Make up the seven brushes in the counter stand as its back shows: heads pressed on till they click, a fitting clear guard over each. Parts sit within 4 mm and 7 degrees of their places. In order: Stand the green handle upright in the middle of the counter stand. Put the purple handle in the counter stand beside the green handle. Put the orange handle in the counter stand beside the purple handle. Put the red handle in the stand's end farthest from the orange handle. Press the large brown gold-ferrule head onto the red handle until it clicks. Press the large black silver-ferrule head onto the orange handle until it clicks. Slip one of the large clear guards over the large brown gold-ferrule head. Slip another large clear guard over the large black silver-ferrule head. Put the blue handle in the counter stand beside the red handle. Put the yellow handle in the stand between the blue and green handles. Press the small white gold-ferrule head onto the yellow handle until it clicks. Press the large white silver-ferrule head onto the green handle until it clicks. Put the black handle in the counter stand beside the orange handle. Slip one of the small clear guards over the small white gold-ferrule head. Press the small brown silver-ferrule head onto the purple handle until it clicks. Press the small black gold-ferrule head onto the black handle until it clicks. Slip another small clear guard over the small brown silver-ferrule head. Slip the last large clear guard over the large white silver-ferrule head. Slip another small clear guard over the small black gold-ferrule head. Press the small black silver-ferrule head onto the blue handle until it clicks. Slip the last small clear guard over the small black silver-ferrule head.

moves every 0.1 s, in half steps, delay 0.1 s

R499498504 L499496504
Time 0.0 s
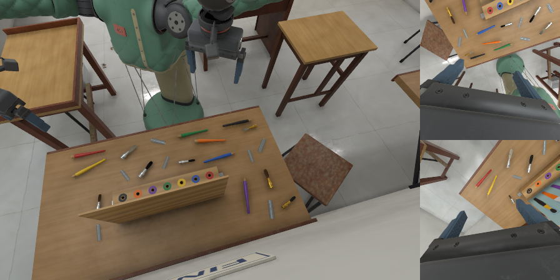C563 R369617328500600500595500469110e273581408 L500598353500600500405500531110e586569442

L499496504 B500502504
B498508514
R501496502 B496516528
B495524541
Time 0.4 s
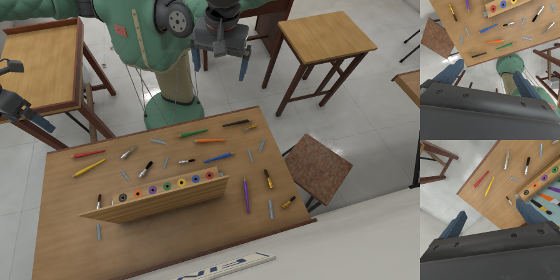C563 R376618327500600500596500471110e276581405 L505597355500600500404500528110e588570445

B494531553
B492536562
B490540569
B489543575
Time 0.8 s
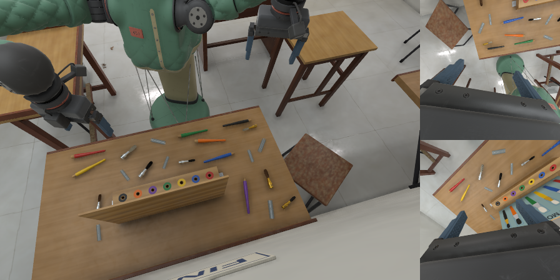C563 R421618322499600500599501487110e305580384 L544598371500600500401500512110e608571470

B489544577
B489543575
B490540571
B491536564
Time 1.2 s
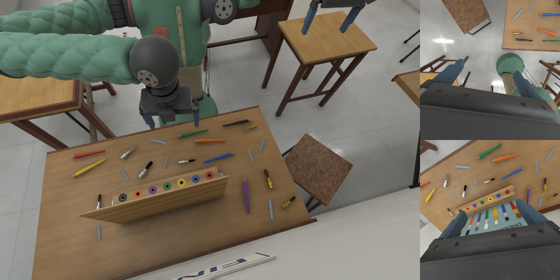C563 R479617327499600500600501510110e352580363 L589598402500600500400500490110e629570513

B493530552
B495523540
B497516529
B498508514
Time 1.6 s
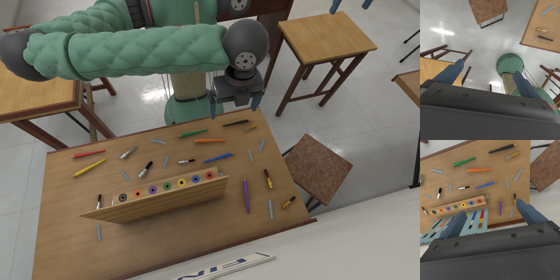C563 R516617338499600500597501524110e388581354 L613597428500600500403500476110e638569546

hold
hold
hold
hold
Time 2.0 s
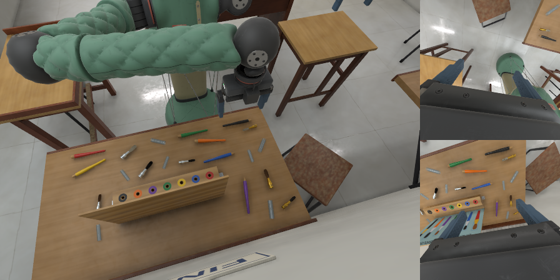C563 R519617338500600500597500525110e394581353 L615597430500600500403500475110e639569551

hold
hold
hold
hold
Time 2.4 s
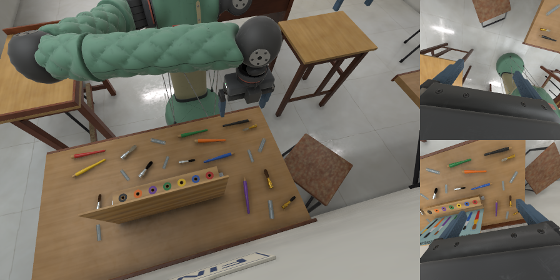C563 R520617339499600500597501525110e395581353 L616598430500600500403500475110e640570551

E495500
E475501
E443502
E409503
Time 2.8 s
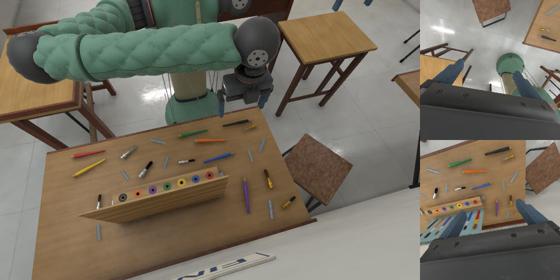C563 R519617339500600500597500525110e395581353 L615597430500600500403500475110e639570551

E382503
E370503
E373503
E394503
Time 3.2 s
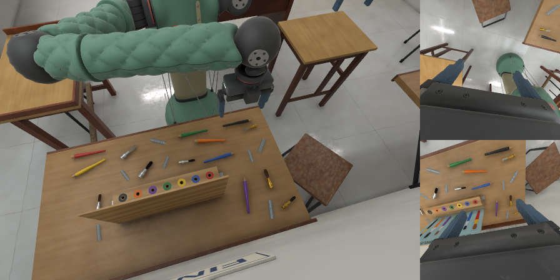C563 R519617339500600500597500525110e395581353 L615597430500600500403500475110e639570551

E427502
hold
hold
hold
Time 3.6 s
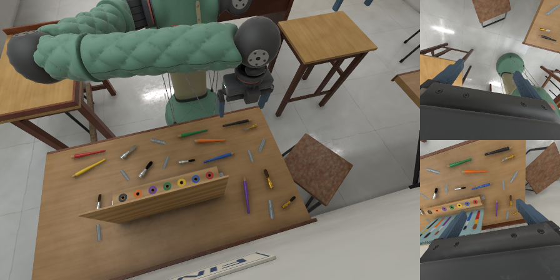C563 R519617339500600500597500525110e395581353 L615597430500600500403500475110e639570551

hold
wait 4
L498496504
L500496504
L502496504498498500500
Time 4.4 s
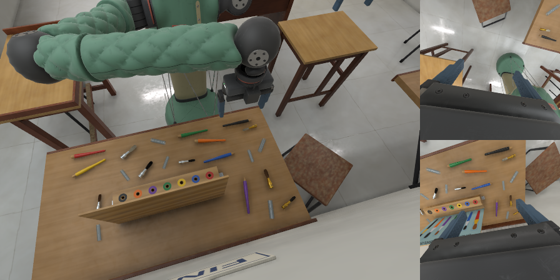C563 R519617339500600500597500525110e395581353 L616597430500600500403500475110e640570551

L504498504
L504498504496498498500
L506496506496496498500
L506494506496496498500
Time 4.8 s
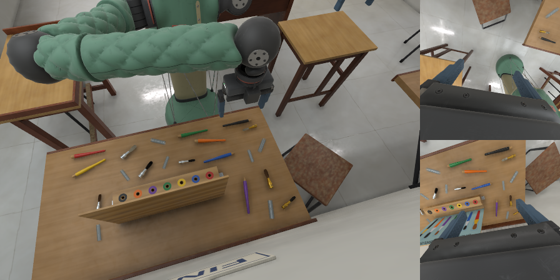C563 R519617339500600500597500525110e395581353 L617598430500600498404500473110e640571552

L508494506496496498500
L510496508494494498500
R498498502 L512496508494494498500
L512496508494494496500
